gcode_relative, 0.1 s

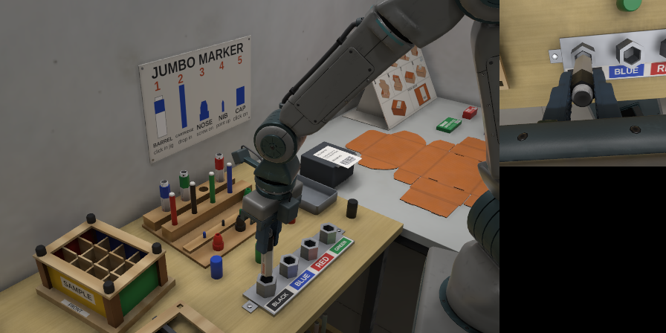R 445 53 121, 9 -3 -100, -30 -95 0, 20. Camera 204 667 652, 36 -79 -49, -91 -41 0

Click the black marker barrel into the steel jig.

G91 G1 X0.1 Y0.1 Z-5.9 A0.0 B0.0 C0.0 S0.0
